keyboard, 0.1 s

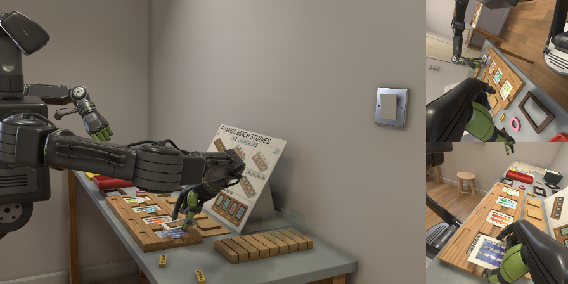R -79 408 1123, -36 91 -20, -43 3 90, 41, tips 16 9 125, 15 85 126, 6 44 69, -10 41 60, -21 40 55. L -388 290 1537, 40 90 16, -35 -1 94, 64, tips 15 7 124, 15 -100 125, 6 -44 75, -10 -40 66, -22 -39 59. Base. Camera 461, 0 16 99, 100 -3 0

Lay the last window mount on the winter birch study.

R> a4 f4 w2 x15 L> x1
